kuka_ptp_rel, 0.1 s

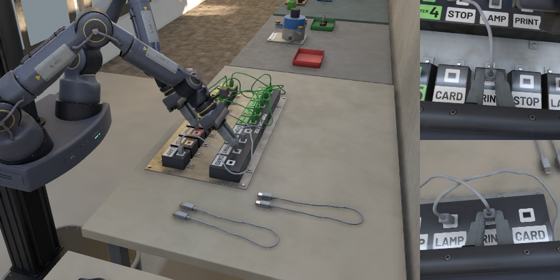R joints -47 70 -22 71 -47 27 76, 633 114 84, 65 -1 -76, -1 -100 0, 15. L joints -1 28 3 128 -123 23 115, 476 190 90, 58 0 -81, 0 -100 0, 15. Torso joints 524. Base. Camera 933 -990 754, -28 82 -50, 95 32 0

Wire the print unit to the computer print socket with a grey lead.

R: GRIP(0.0)
L: GRIP(0.0)
